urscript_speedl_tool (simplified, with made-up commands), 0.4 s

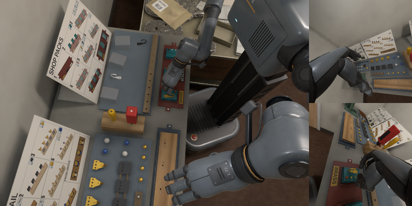R 137 1021 472, 1 100 2, -59 2 -81, 6, tips 17 31 108, 25 62 109, 6 44 75, -13 40 67. L 120 540 43, 0 100 0, 94 0 34, 96, tips 17 13 122, 29 -106 123, 6 -107 125, -18 -107 121. Base. Camera 1097, 5 93 36, 100 -6 0

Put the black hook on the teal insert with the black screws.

right: speedl(in_tool([-0.136, -0.076, -0.011, -0.01, 0.00, -0.13]), a=5)
right: rq_move(238)
right: set_thumb([0.000, 0.000, 0.000])
right: set_index([0.000, 0.000, 0.000])
right: set_middle([0.000, 0.000, 0.000])
right: set_ring([0.000, 0.000, 0.000])
left: speedl(in_tool([0.000, 0.000, 0.000, 0.00, 0.00, 0.00]), a=5)
left: rq_move(0)
left: set_thumb([0.000, 0.000, 0.000])
left: set_index([0.000, 0.000, 0.000])
left: set_middle([0.000, 0.000, 0.000])
left: set_ring([0.000, 0.000, 0.000])
set_base([0.000, 0.000, 0.000])
